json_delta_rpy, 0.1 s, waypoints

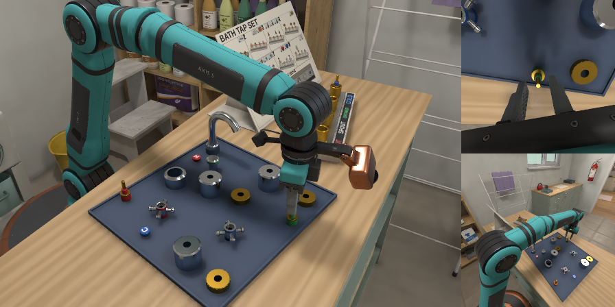R 680 -426 66, 0 0 -100, 30 95 0, 32. Base. Camera 567 -1077 652, -2 82 -58, 100 2 -1

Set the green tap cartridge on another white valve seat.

{"arm": {"position": {"x": 0.0, "y": 0.0, "z": -25.7}, "rotation": {"roll": 0.2, "pitch": 0.0, "yaw": 0.0}}}
